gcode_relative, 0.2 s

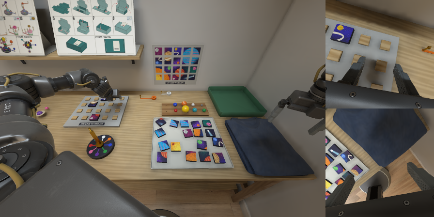R 589 -232 271, 0 0 -100, 0 -100 0, 110. L 549 646 92, 52 31 -80, 51 -86 0, 60. Base. Head 29 43. Camera 123 40 610, 64 35 -68, 48 -88 0

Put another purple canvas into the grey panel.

T2 G91 G1 X-0.3 Y-47.2 Z2.4 A-0.4 B0.8 C0.9 S59.8
